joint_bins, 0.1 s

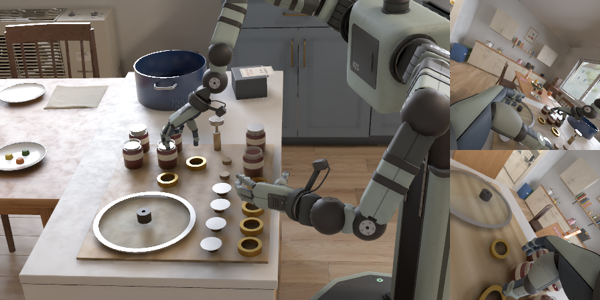R joints 117 26 30 103 27 25 -19, 566 -201 903, 6 0 -100, 100 -3 6, 66, tips 12 0 105, 20 78 105, 5 78 105, -8 34 55. L joints 115 56 2 86 -71 -33 11, 483 266 1052, -17 -98 -14, -99 17 -1, 81, tips 13 10 103, 18 -89 104, 3 -89 105, -11 -90 102. Torso joints 773. Base. Camera 847 1394 1792, -21 -84 -49, -96 27 -5

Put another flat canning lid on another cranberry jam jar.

121 116 138 134 144 138 147 208 128 128 128 128 128 128 128 128 128 128 128 128 129 128 127 129 128 128 128 255 128 128 128 128 128 128 128 128 128 128 128 128 127 128 128 128
